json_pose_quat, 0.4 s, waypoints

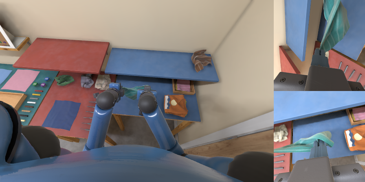R 458 -8 1171, 72 3 -70, 1 -100 -3, 3. L 458 150 1173, 73 -3 -68, -69 0 -73, 2. Base. Camera 97 8 1755, 51 6 -86, 11 -99 0
{"right": {"position": [0.458, -0.008, 1.171], "rotation": [0.014, -0.921, -0.001, -0.390], "gripper": 0.003}, "left": {"position": [0.458, 0.150, 1.173], "rotation": [0.270, -0.646, 0.652, -0.291], "gripper": 0.002}, "base": [0.000, 0.000, 0.000]}

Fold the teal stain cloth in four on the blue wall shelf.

{"right": {"position": [0.459, -0.013, 1.168], "rotation": [0.004, -0.922, -0.001, -0.387], "gripper": 0.002}, "left": {"position": [0.460, 0.152, 1.173], "rotation": [0.275, -0.649, 0.648, -0.288], "gripper": 0.000}, "base": [0.001, 0.000, 0.000]}
